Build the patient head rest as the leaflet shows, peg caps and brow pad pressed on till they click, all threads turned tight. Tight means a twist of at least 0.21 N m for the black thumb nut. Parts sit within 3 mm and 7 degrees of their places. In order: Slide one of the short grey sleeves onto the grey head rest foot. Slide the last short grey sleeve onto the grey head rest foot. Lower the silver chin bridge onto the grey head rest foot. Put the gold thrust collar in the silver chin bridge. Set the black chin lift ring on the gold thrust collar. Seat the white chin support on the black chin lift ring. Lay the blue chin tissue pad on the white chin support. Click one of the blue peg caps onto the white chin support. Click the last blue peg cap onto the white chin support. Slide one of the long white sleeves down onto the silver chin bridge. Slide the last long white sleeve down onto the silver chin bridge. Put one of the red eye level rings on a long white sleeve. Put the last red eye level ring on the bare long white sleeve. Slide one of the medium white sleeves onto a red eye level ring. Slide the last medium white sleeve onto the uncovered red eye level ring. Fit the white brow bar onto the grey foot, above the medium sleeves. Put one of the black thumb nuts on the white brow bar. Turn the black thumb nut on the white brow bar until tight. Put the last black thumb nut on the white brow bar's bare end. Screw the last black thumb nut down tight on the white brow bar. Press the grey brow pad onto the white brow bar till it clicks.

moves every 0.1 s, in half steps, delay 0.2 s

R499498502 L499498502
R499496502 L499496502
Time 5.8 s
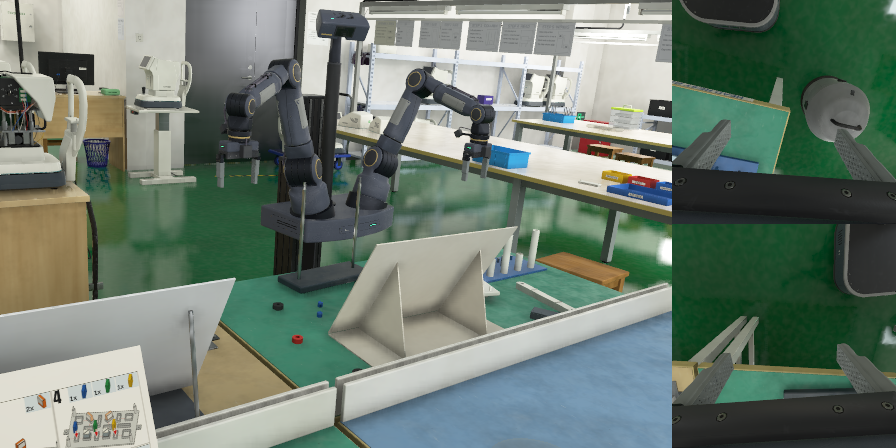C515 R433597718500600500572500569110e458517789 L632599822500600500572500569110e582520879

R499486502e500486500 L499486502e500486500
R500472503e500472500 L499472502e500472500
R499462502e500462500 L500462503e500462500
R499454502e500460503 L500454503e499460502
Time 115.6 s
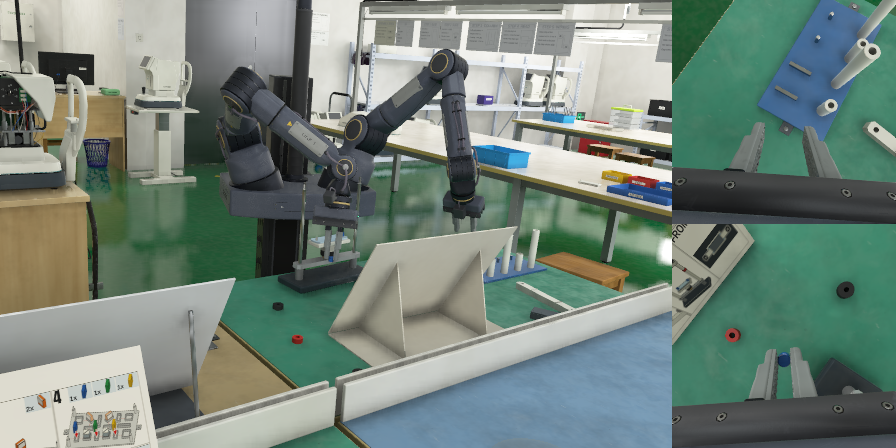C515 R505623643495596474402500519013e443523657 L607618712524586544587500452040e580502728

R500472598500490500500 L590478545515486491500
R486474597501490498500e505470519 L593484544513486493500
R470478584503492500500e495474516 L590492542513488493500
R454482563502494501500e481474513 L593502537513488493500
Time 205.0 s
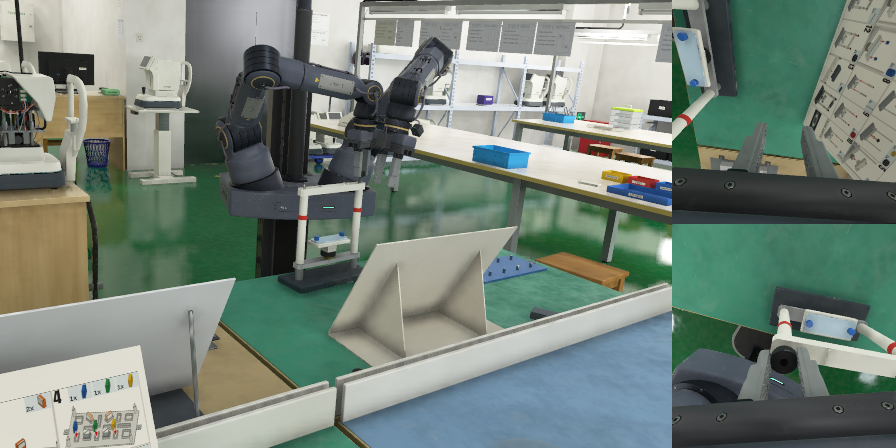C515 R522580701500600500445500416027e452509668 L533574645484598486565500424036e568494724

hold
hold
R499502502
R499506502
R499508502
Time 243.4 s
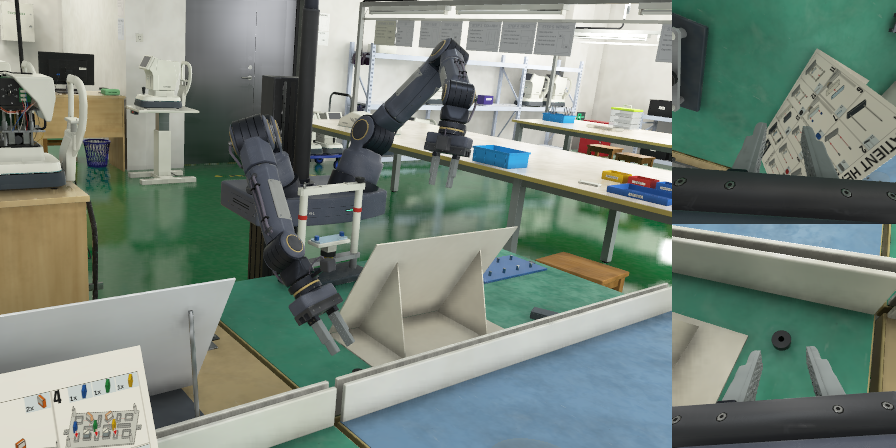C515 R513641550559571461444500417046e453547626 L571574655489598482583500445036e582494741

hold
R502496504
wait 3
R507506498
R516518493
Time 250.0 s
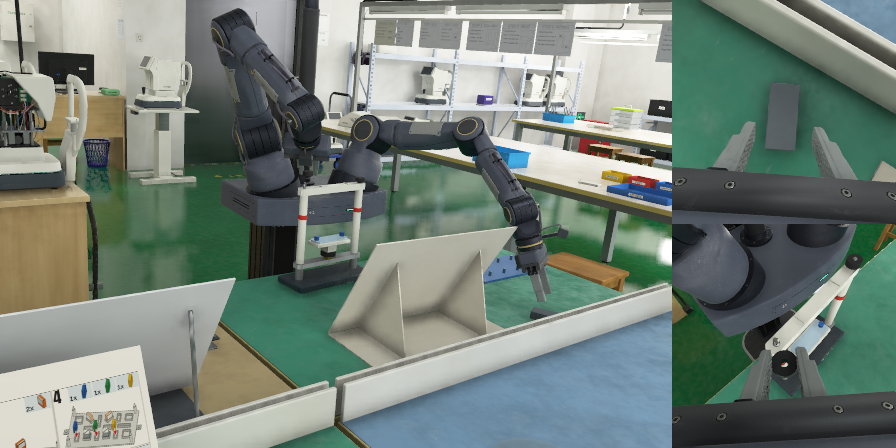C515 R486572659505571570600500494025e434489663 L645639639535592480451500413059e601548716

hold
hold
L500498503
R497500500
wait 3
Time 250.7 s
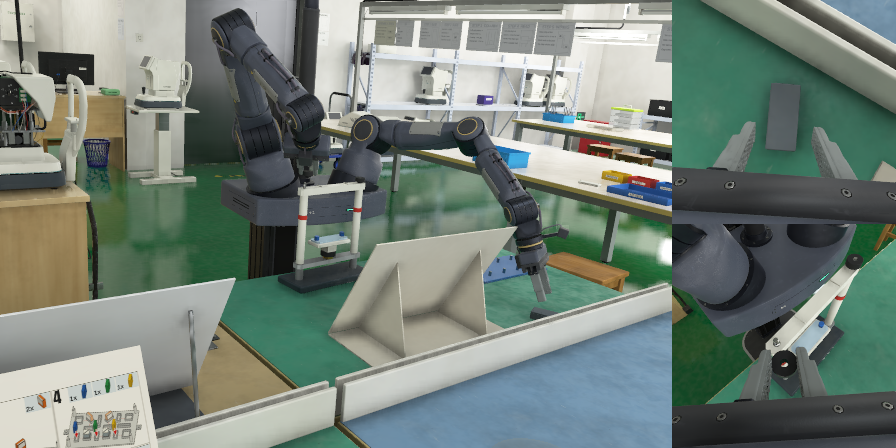C515 R486572659505571570600500493025e434489663 L645639640535592480451500413059e601548716

R497502513
R494506526
R491508539
R491510546
R491512539
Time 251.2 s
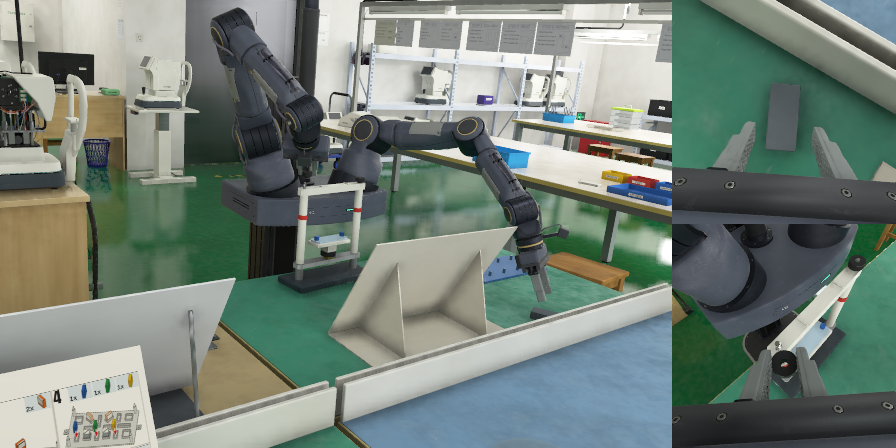C515 R486573662505571570600500493025e434488665 L645639640535592480451500413059e601548716

R493514528
R496516515
R499516504
R499514502
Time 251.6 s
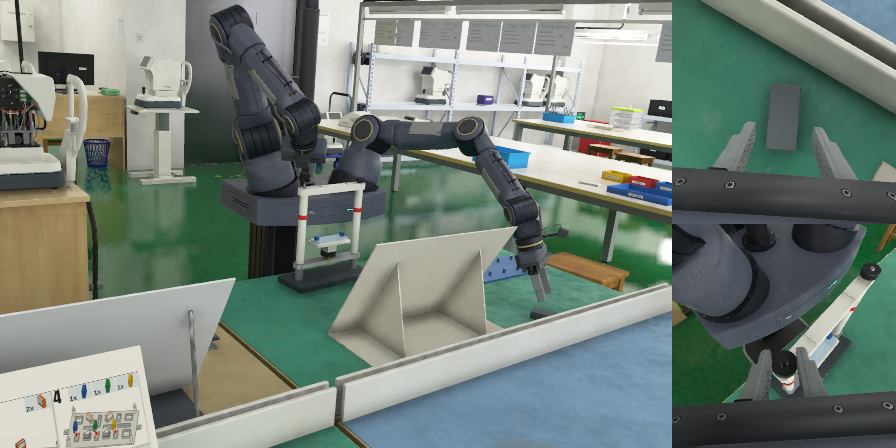C515 R484576670505571570600500493025e432486668 L645639640535592480451500413059e601548716

R499512502
hold
hold
hold
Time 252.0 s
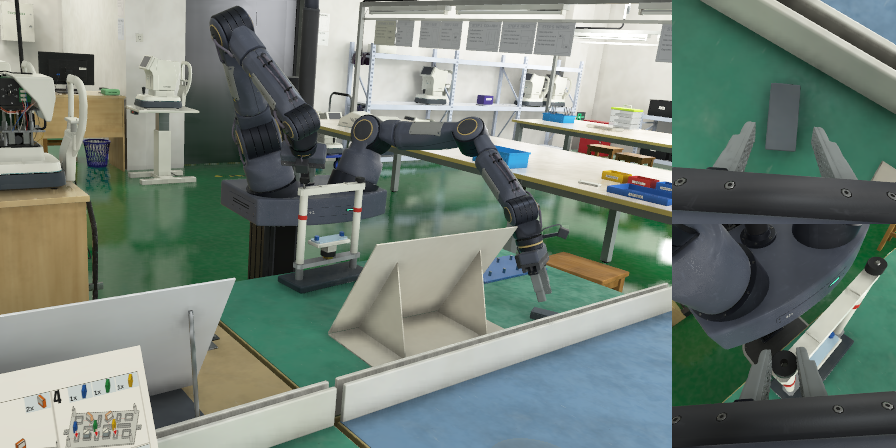C515 R484579670505571570600500493025e433487666 L645639640535592480451500413059e601548716

R499502502
R499506502
R499508502
R499508502500500500515
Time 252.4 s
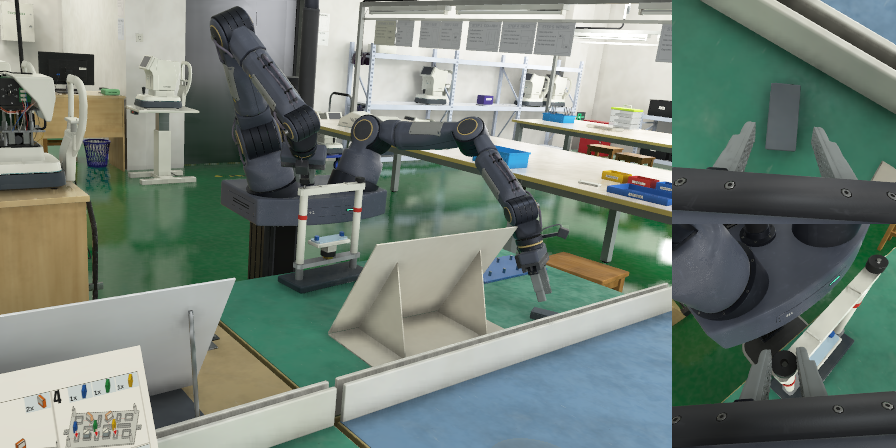C515 R484580670505571570600500493025e433487666 L645639640535592480451500413059e601548716

R497506500
hold
hold
hold
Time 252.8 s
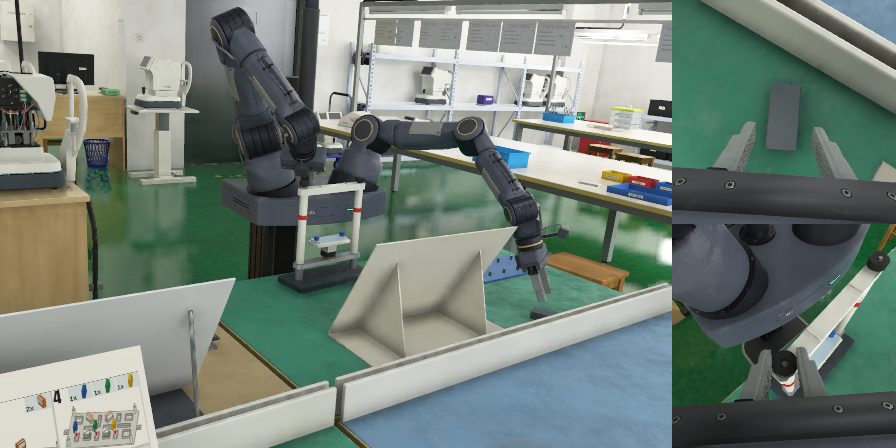C515 R484581670505570571600500493025e434488664 L645639640535592480451500413059e601548716

hold
hold
R500498503494500501500
R499500502490500500500
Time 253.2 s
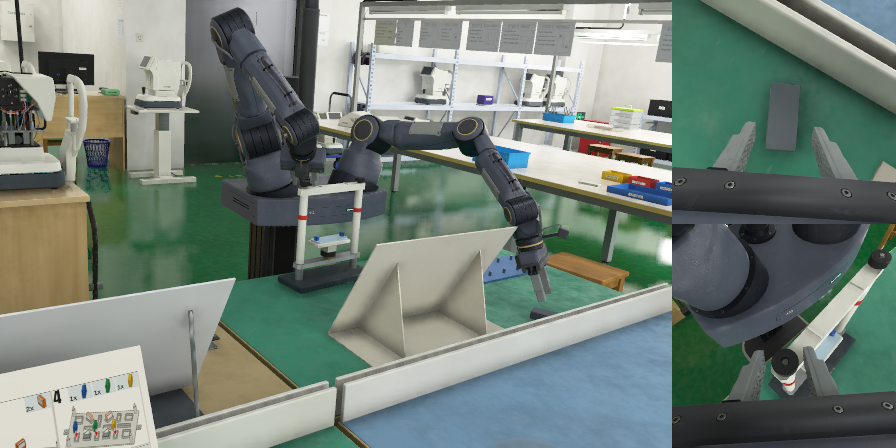C515 R484581670505571571600500493040e434488664 L645639640535592480451500413059e601548716

R499502502482500500500
R498502499473500501500
R500502500467500502500
R498502499465500502500
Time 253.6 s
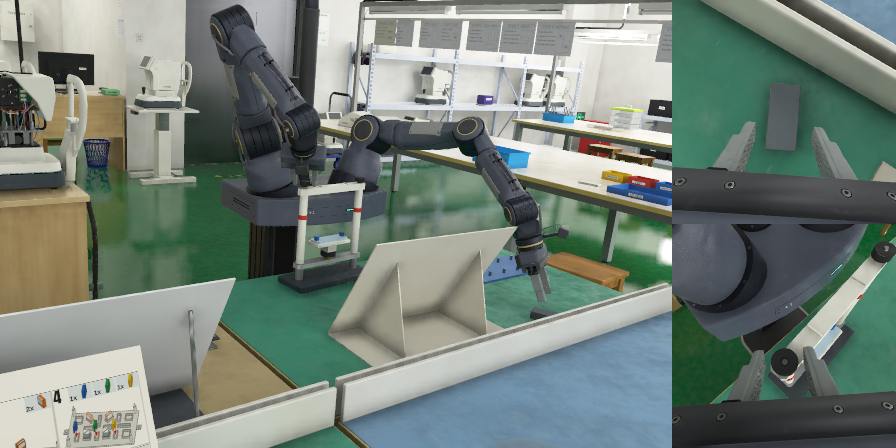C515 R484582670504578563600500493040e433486668 L645639640535592480451500413059e601548716

R498502499465500502500
R498502499467500502500
R498502499467500502500
R500500497466500501500
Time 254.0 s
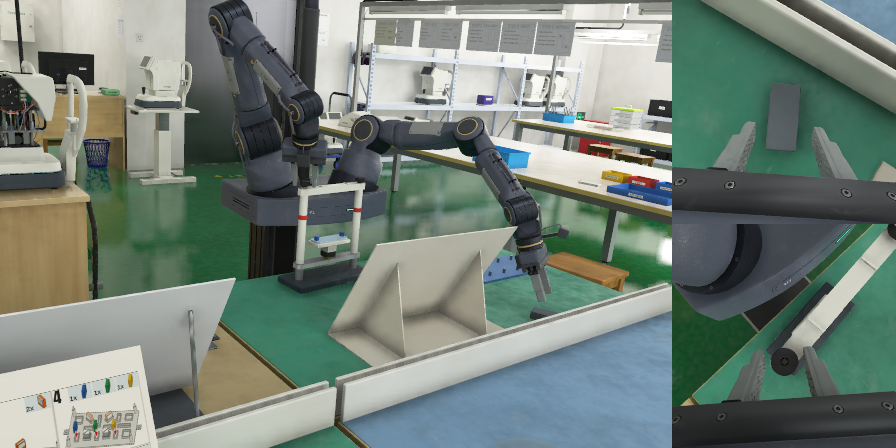C515 R484582669503591541600500493040e430482678 L645639640535592480451500413059e601548716

R500500497466500501500
R498500499467500502500
R498500499472500503500
R498498499476500501500
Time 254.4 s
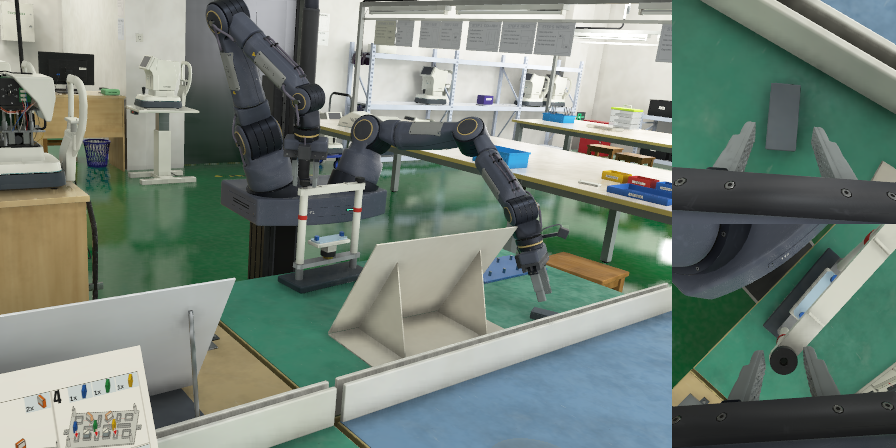C515 R484583669501599517600500494040e427479687 L645639640535592480451500413059e601548716

R498498499484500500500
R499500502492500501500
R499500502494500501500
hold
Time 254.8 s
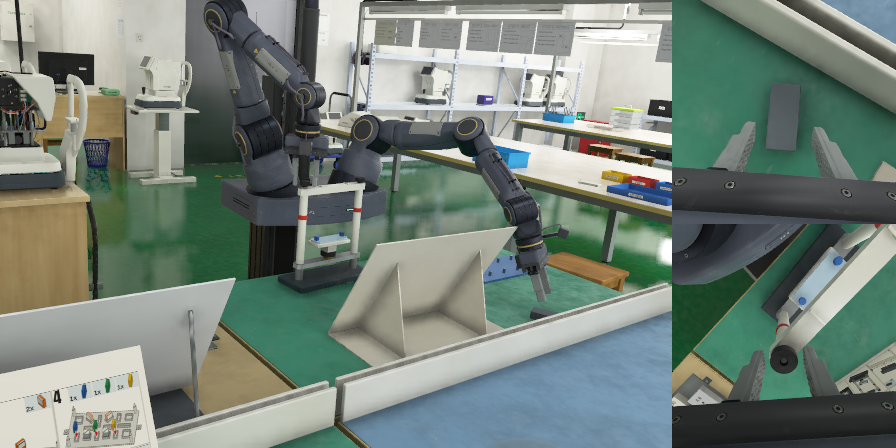C515 R484583668500600501600500494040e425479692 L645639640535592480451500413059e601548716

hold
R499498502500500500460
hold
hold
hold
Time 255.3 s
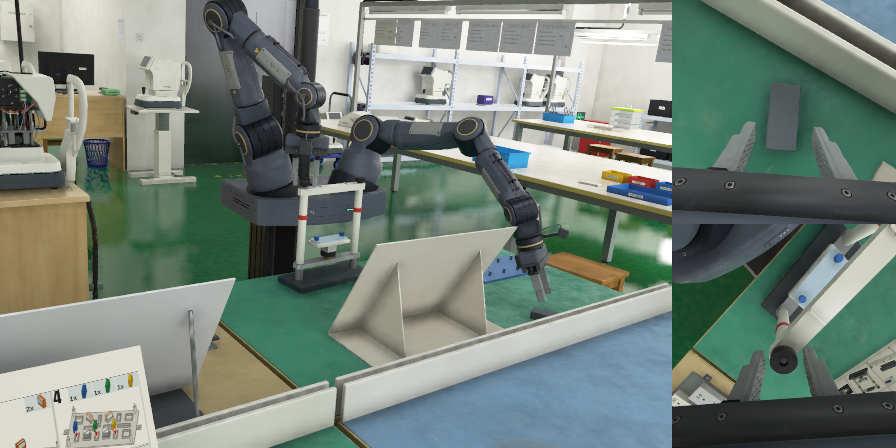C515 R484583668500600500600500494040e424479692 L645639640535592480451500413059e601548716

hold
hold
R499500502500506500500
R499500502500542500500
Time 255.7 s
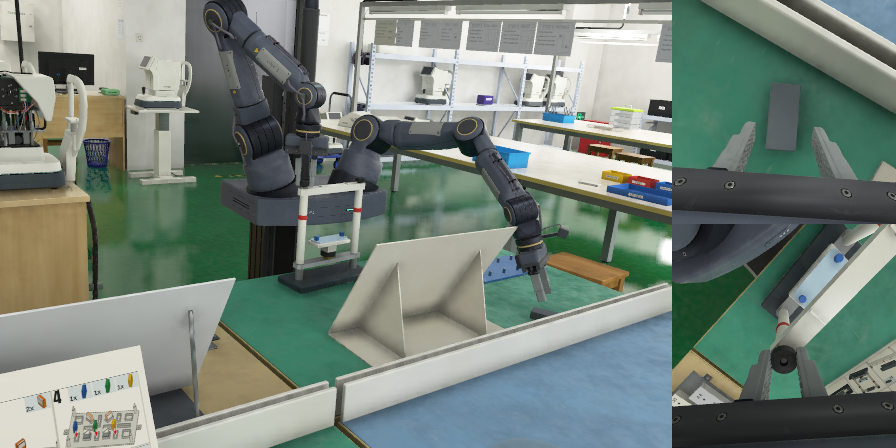C515 R484583668500600500600500493025e424479692 L645639640535592480451500413059e601548716

R499500502501582498500
R499500502501598498500
R499500502500600500500
R499500502500602500500
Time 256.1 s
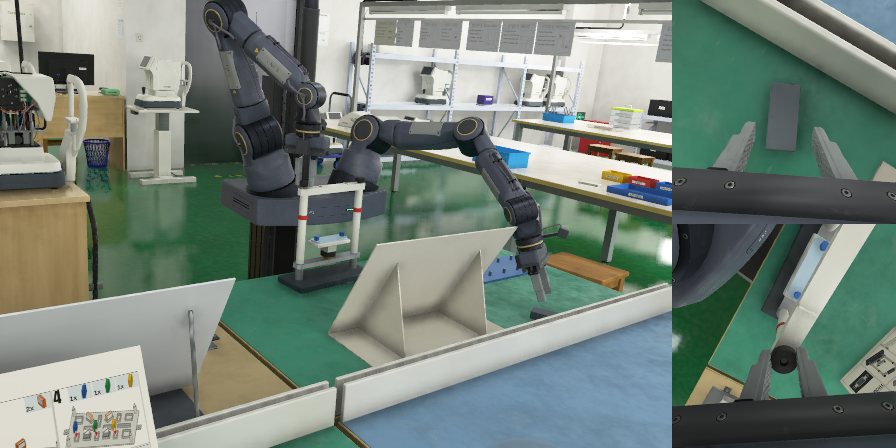C515 R484583668500600500593500462025e424479692 L645639640535592480451500413059e601548716

R499500502500602497511
R499500502500602497500
R499500502500594500500
R499500502500558500500
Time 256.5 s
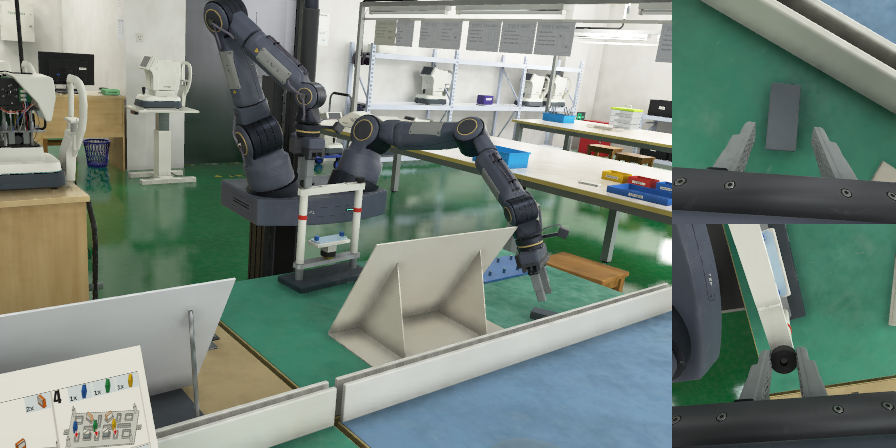C515 R484583668500600500541500409025e424479692 L645639640535592480451500413059e601548716

R499498502500514500500
R499498502498458499500
R499498502498414499500
R499500502500398500500
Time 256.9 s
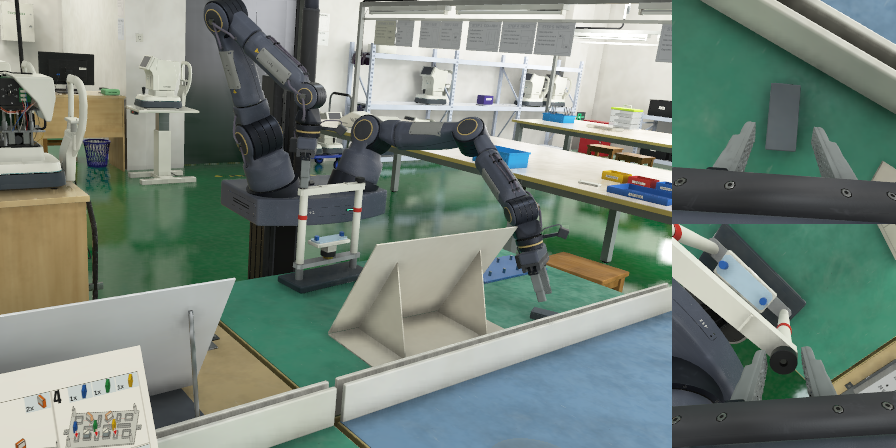C515 R484583668500600500499500400036e425479692 L645639640535592480451500413059e601548716

R499500502500396500500
R499500502500394500500
R497498500500394500500
R497498500499394502500
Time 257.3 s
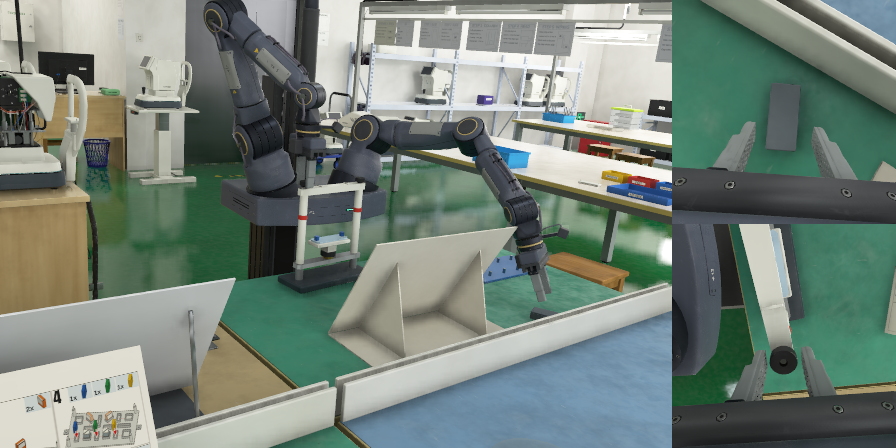C515 R484583668500600500564500423036e424479692 L645639640535592480451500413059e601548716

R499498502499394502500
R499500504500394500500
R499500502500394500500
R497500500500396500500
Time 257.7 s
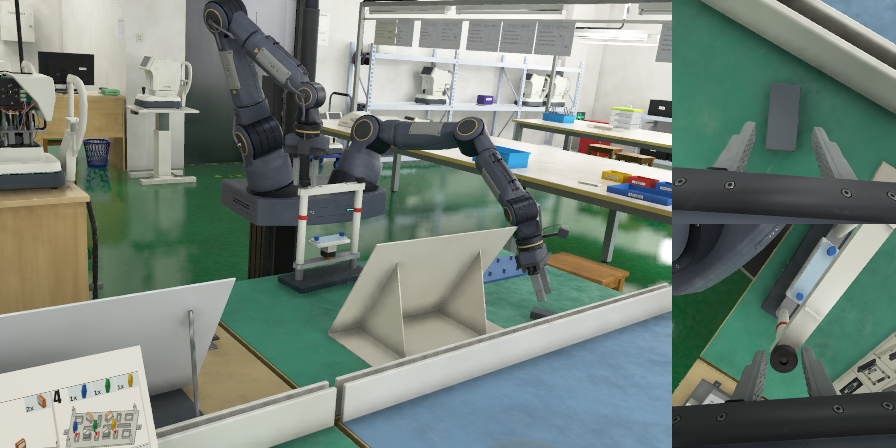C515 R484583668500600500600500492036e424479692 L645639640535592480451500413059e601548716

R499498502500396500500
R499498502500394500500
R499498502499396502500
R499500502499396502500
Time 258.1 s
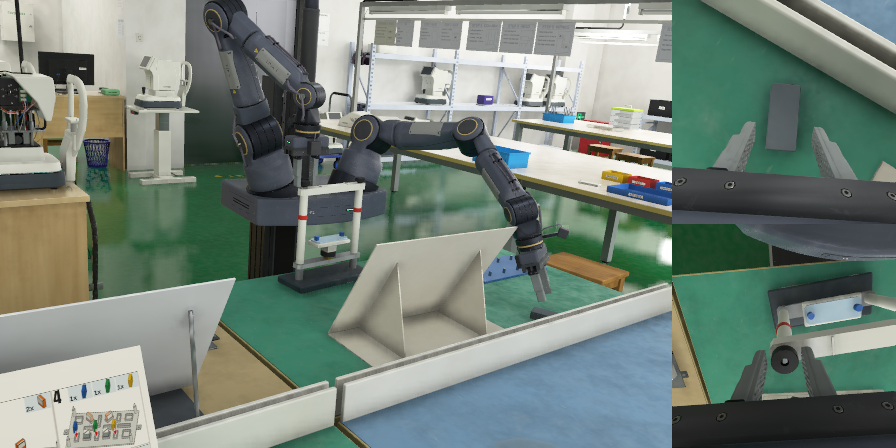C515 R484583668500600500575500566036e424479692 L645639640535592480451500413059e601548716

R499500502500396500500
R499500502500392500500
R499498502498394499500
R499498502500394500500
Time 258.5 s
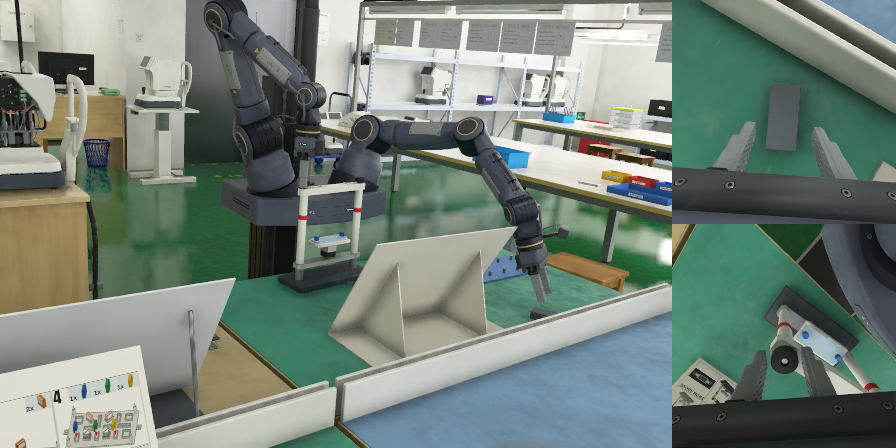C515 R484583668500600500506500600036e425479692 L645639640535592480451500413059e601548716

R499500502500396500500
R499500502500394500500
R496498502498394499500
R499498502498396499500
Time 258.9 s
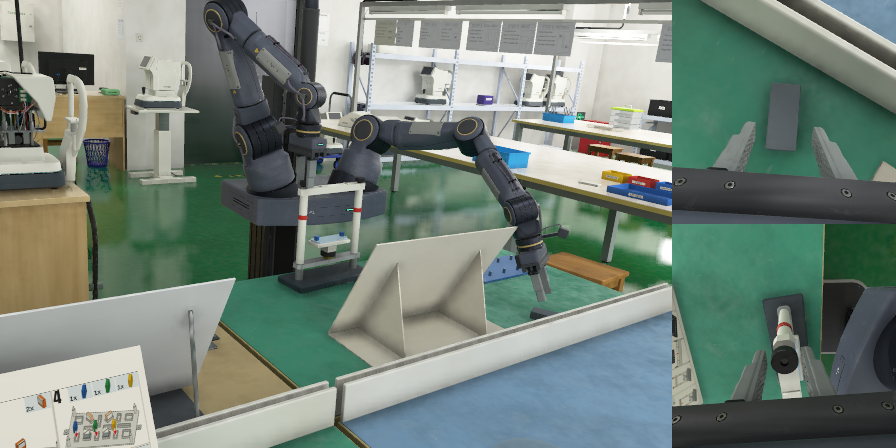C515 R484583668500600500432500574036e425479692 L645639640535592480451500413059e601548716

R499500502499396502500
R499500502499396502500
R499498502500396500500
R499498502500394500500
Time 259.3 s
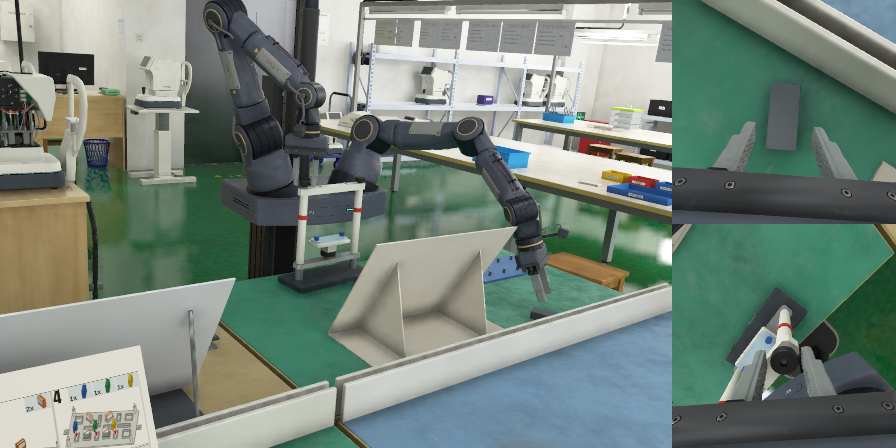C515 R484583668500600500400500502036e425479692 L645639640535592480451500413059e601548716

R499498502500404500500
R499500502500440500500
R499500502500478500500
hold
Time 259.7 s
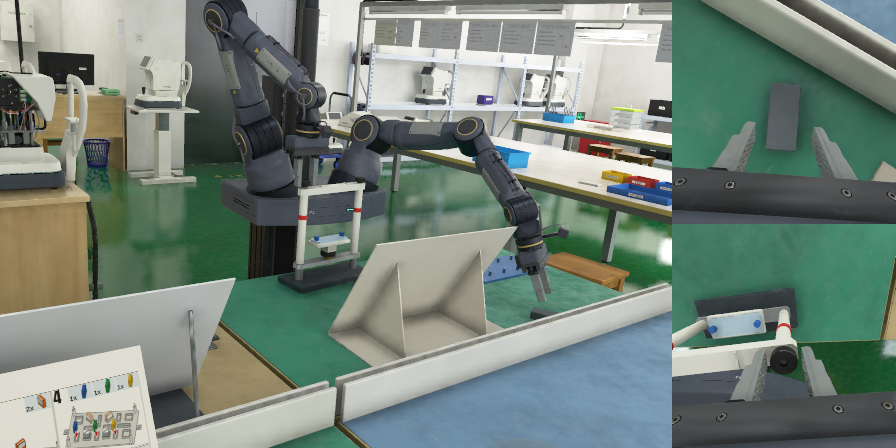C515 R484583668500600500427500432036e425479692 L645639640535592480451500413059e601548716

R499498502498500499464
hold
hold
hold
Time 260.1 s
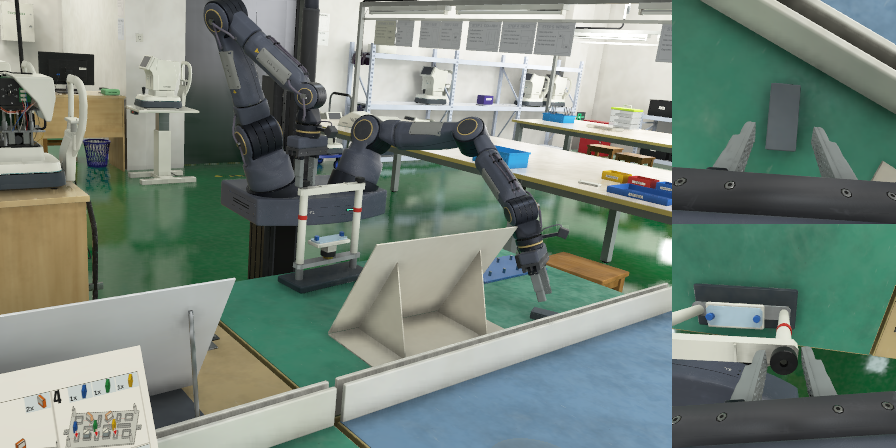C515 R484583668500600500434500425036e424479692 L645639640535592480451500413059e601548716

hold
R497500500
hold
hold
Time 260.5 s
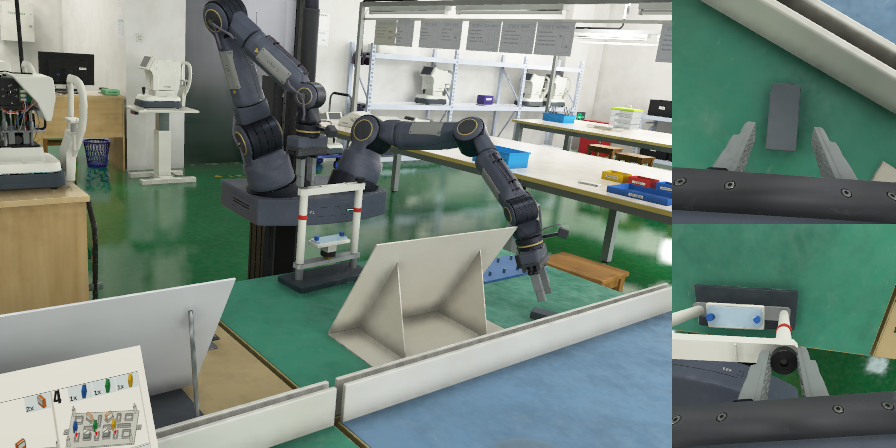C515 R484583668500600500434500425026e424479692 L645639640535592480451500413059e601548716

R497500500500546500500
R497500500500590500500
R499500502501602498500
R499500502501604498500
R499500502501608498500
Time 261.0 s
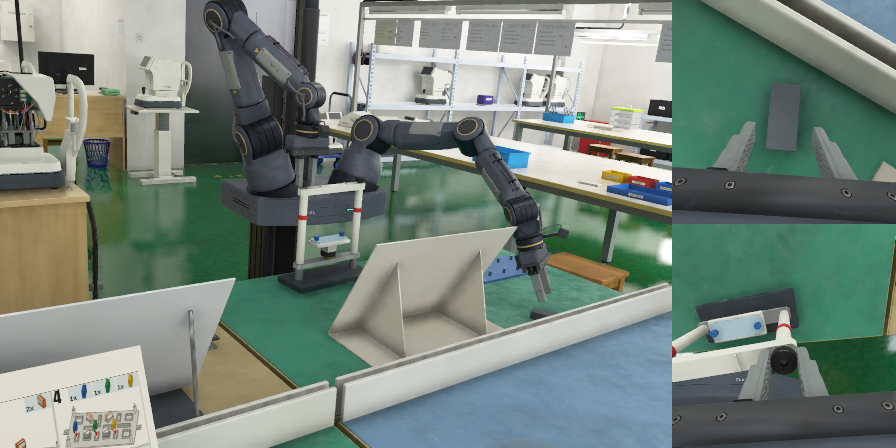C515 R484583668500600499413500451026e424479692 L645639640535592480451500413059e601548716

R499500502501606498500
R499500502501606498500
R499500502500604500500
R499500502500606500500
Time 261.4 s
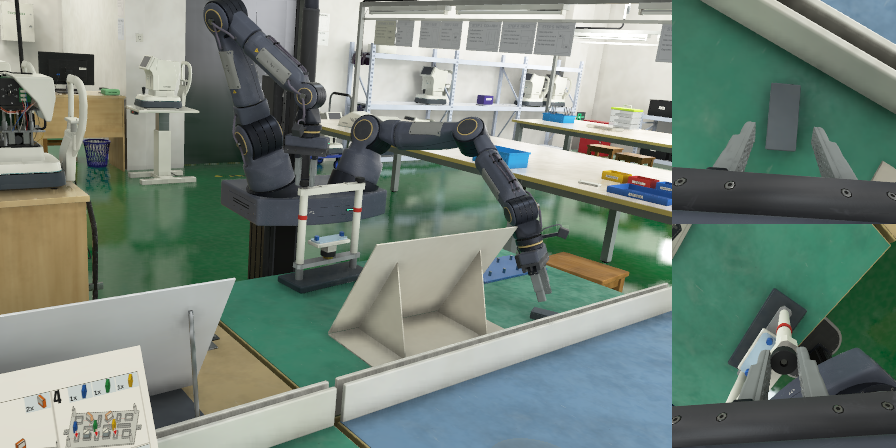C515 R484583668500600500404500528026e425479692 L645639640535592480451500413059e601548716

R499500502498604499500
R499500502498604499500
R499500502501606498500
R500500500500604500500
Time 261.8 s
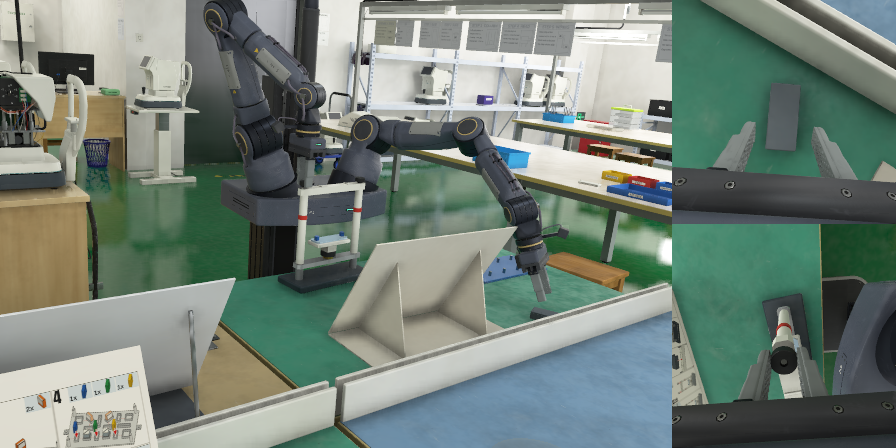C515 R484583668500600500453500588026e425479692 L645639640535592480451500413059e601548716

R500500500500606500500
R500500500498606499500
R500500500498606499500
R500500500498606499500
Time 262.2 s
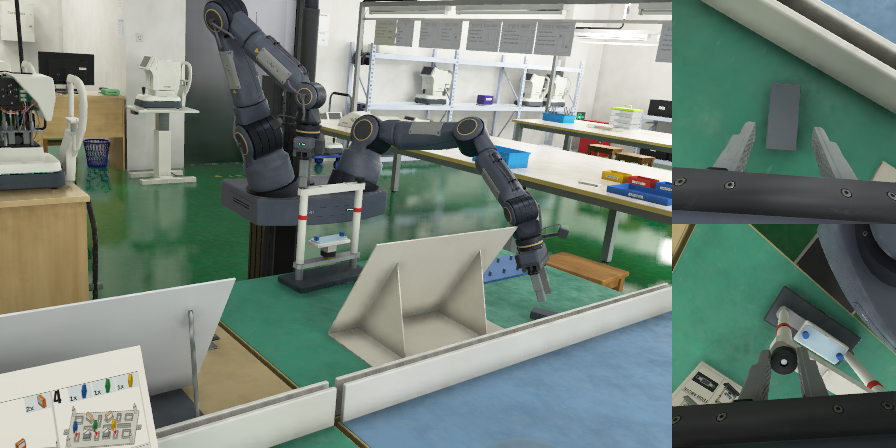C515 R484583668500600500529500596026e425479692 L645639640535591480451500413059e601548716

R500498500498608499500
R498498499498606499500
R498498499498604499500
R498498499500604500500
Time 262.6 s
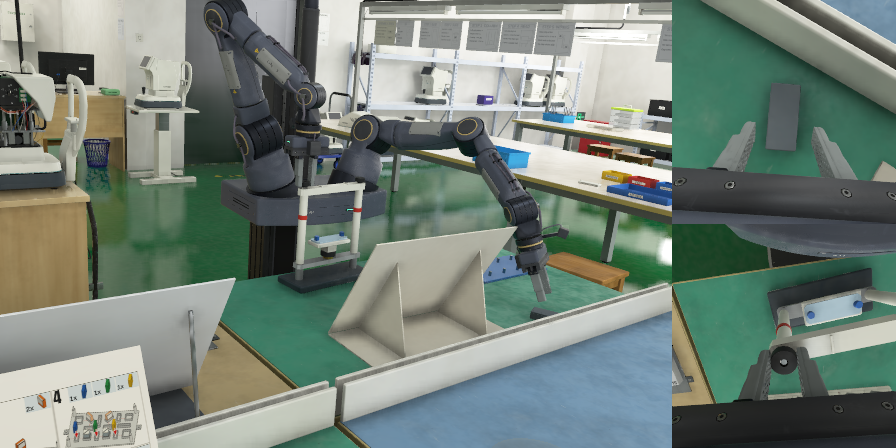C515 R484583668500600500589500545026e425479692 L645639640535592480451500413059e601548716

R498498499500606500500
R498498499500606500500
R498498499500606500500
R498498499500606500500
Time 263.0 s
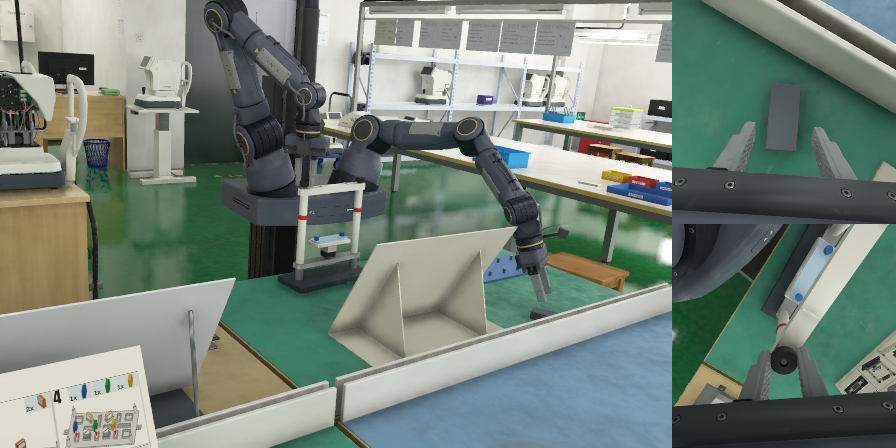C515 R484583668500600500595500468026e425479692 L645639640535592480451500413059e601548716

R497498500500604500510
R497498500500606500500
R497498500500600500500
R497498500500564500500
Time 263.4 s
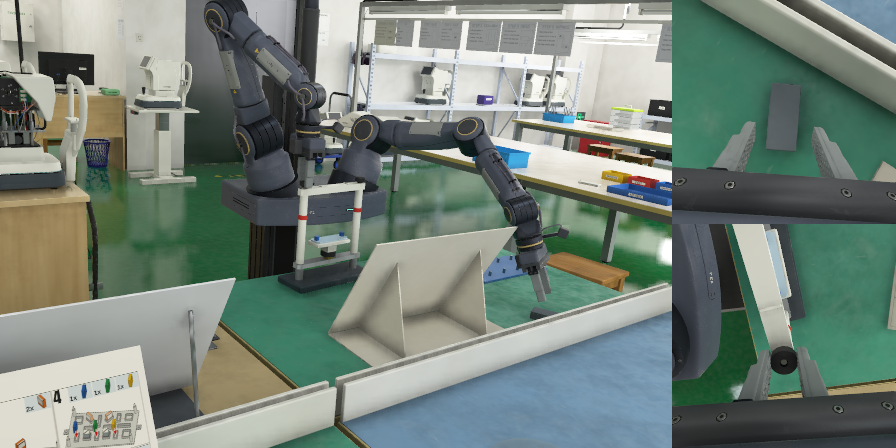C515 R484583668500600500544500410026e425479692 L645639640535592480451500413059e601548716

R497498500500516500500
R499498502500458500500
R499500502500416500500
R499500502500396500500
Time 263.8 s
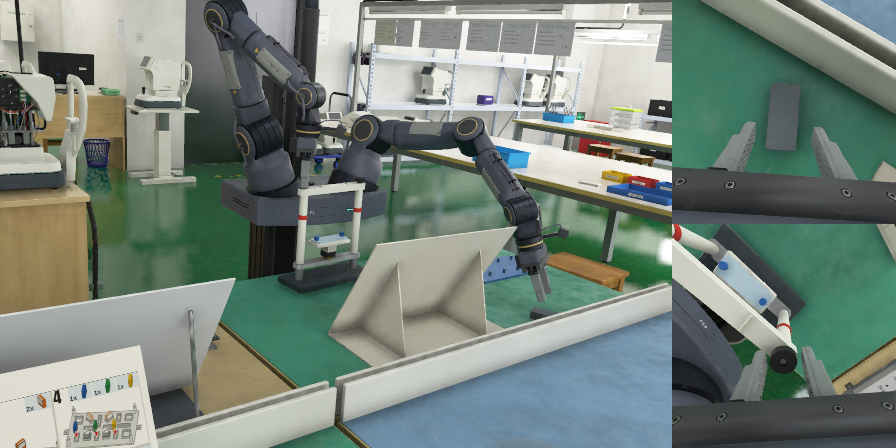C515 R484583668500600500499500400036e425479692 L645639640535592480451500413059e601548716

R497500503500392500500
R497498503500394500500
R499498502500394500500
R499500502500396500500
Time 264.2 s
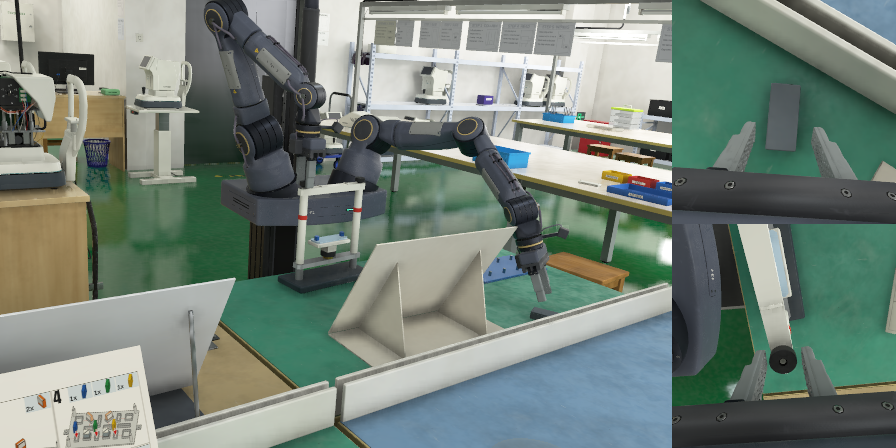C515 R484583668500600500564500423036e425479692 L645639640535592480451500413059e601548716

R499500502500392500500
R499498502498394499500
R499498502498394499500
R499500502499396502500
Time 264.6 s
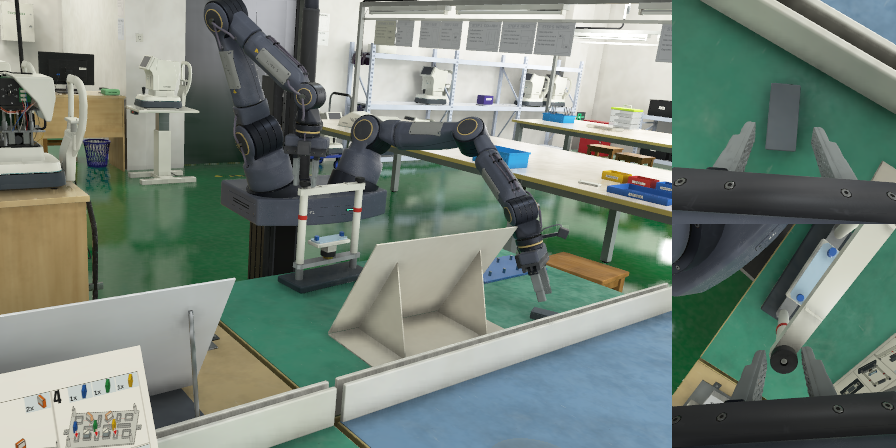C515 R484583668500600500600500492036e425479692 L645639640535592480451500413059e601548716

R499500502499394502500
R499498502500394500500
R497498500500394500500
R497500500499396502500
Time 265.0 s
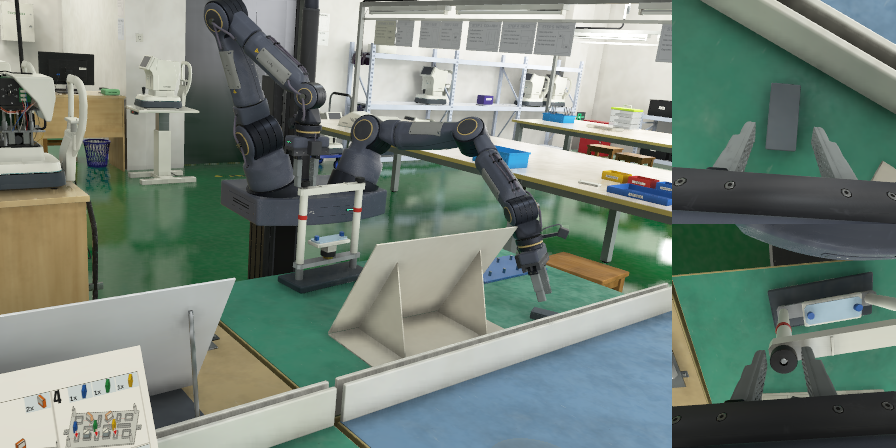C515 R484583668500600500575500566036e425479692 L645639640535592480451500413059e601548716

R499500502499394502500
R499498502500396500500
R499498502500394500500
R499500502500396500500
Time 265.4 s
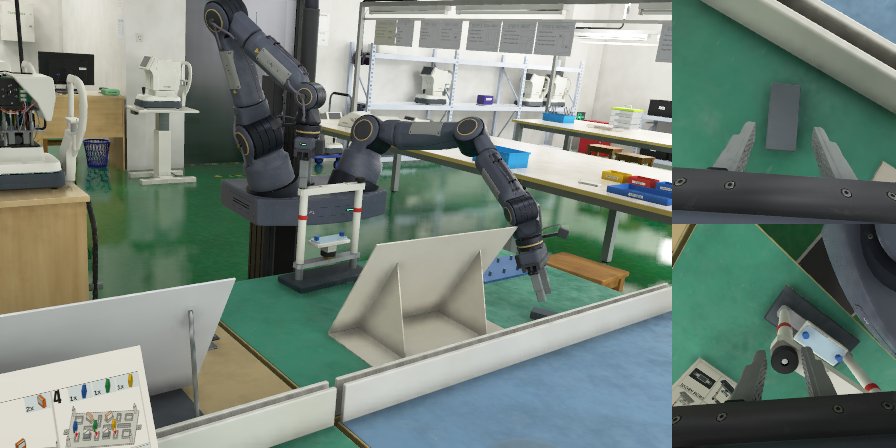C515 R484583668500600500506500600036e425479692 L645639640535592480451500413059e601548716

R499500502500394500500
R499498502498394499500
R499498502498394499500
R497500503500394500500
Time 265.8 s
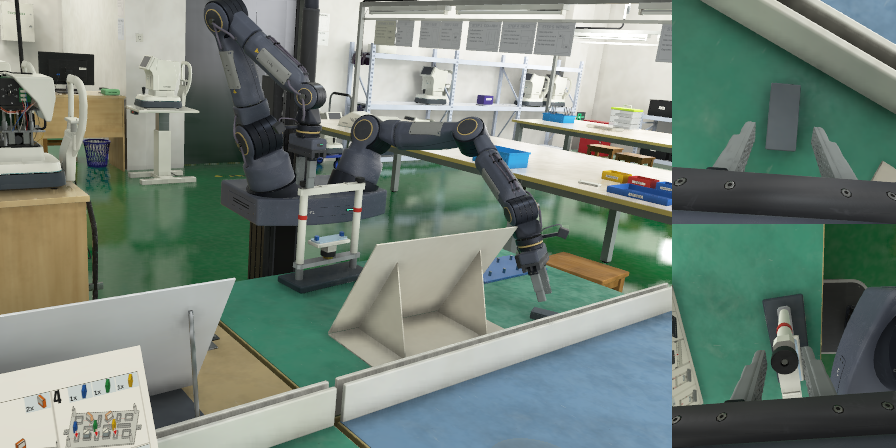C515 R484583668500600500432500574036e425479692 L645639640535592480451500413059e601548716

R499500502499396502500
R499498502499396502500
R499498502500394500500
R499500502500394500500
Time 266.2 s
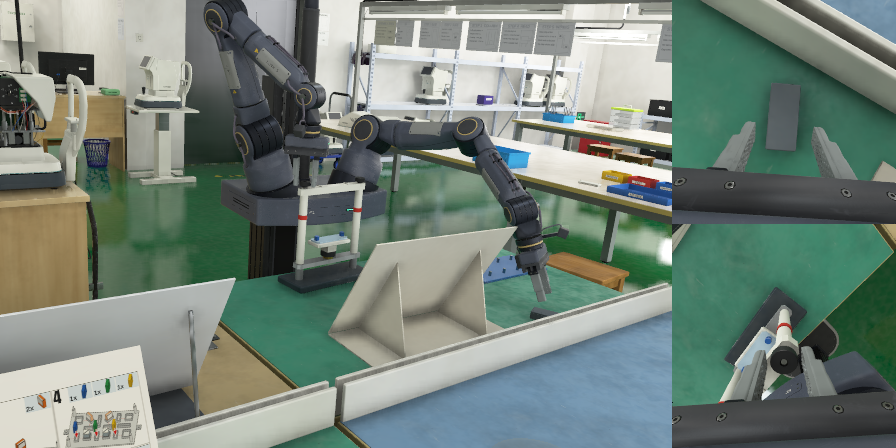C515 R484583668500600500400500503036e425479692 L645639640535592480451500413059e601548716

R499500502500404500464
R499500502500440500500
hold
hold
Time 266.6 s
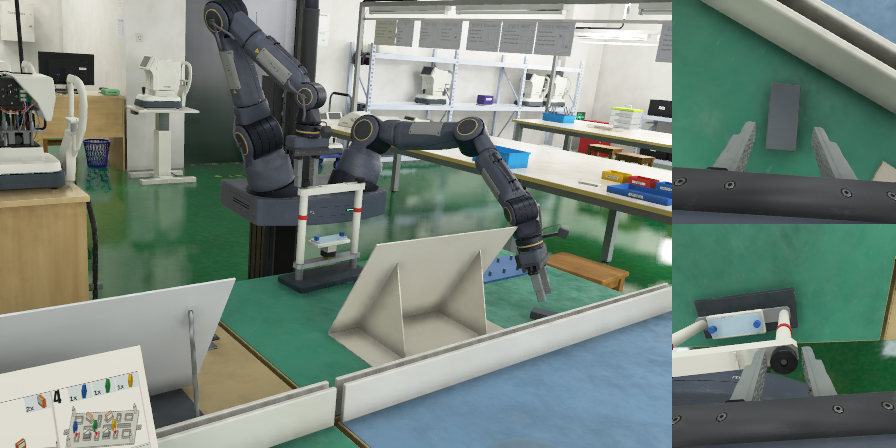C515 R484583668500600500427500432036e425479692 L645639640535592480451500413059e601548716

hold
hold
hold
hold
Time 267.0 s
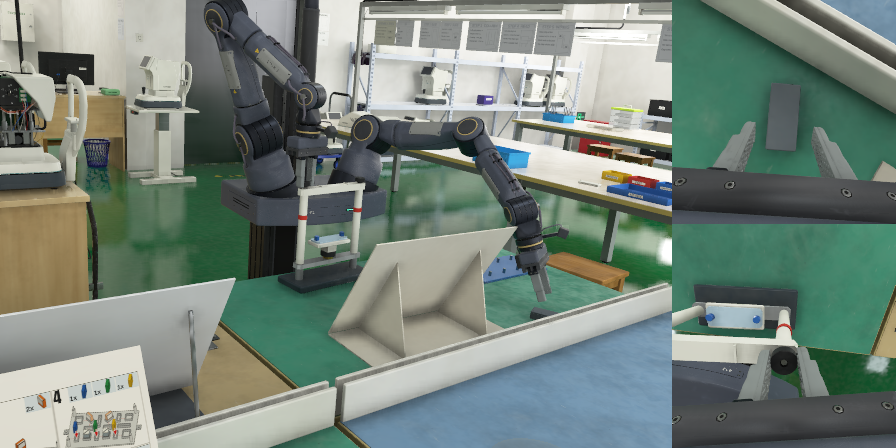C515 R484583668500600500433500425026e425479692 L645639640535592480451500413059e601548716

hold
R497500500500544500500
R497500500500588500500
R499500502500604500500
R499500502500604500500
R499500502498604499500
